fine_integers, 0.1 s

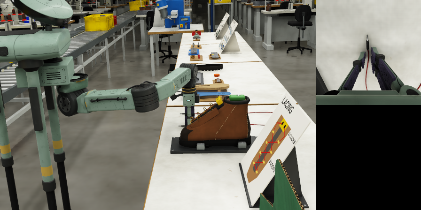R 726 85 18, 0 0 -100, 20 98 0, 15. Base. Camera 463 -1659 647, 7 95 -29, 100 -8 -5
72610,8508,1776,3113,31259,11,1512,0,0,0

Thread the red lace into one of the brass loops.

72607,8519,1671,3112,31251,22,747,0,21,0
